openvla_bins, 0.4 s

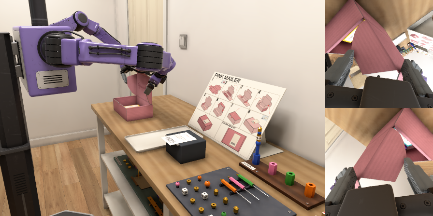R -61 -120 1345, -36 41 84, -35 77 -53, 94. L -181 -189 1566, 34 82 -46, 80 -51 -31, 94. Base. Camera 474, 0 -95 -30

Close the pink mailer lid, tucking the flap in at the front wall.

118 123 138 116 140 148 255 131 130 113 123 106 141 255 128 128 128
